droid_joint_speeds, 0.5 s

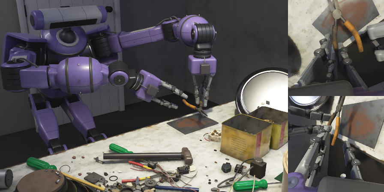R joints 128 51 -77 88 -68 31 -113, 721 207 91, 19 85 -50, -11 -49 -87, 40. L joints 140 74 -89 69 103 -94 -6, 753 303 81, 0 0 -100, -50 -87 0, 9. Torso joints 156. Camera 1598 -475 505, -80 50 -34, 53 85 -2

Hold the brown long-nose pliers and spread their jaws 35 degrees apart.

[-0.02, -0.11, -0.01, -0.10, -0.02, -0.01, -0.02, 0.68, 0.00, 0.00, 0.00, -0.01, 0.00, 0.00, 0.00, 1.00, 0.000]
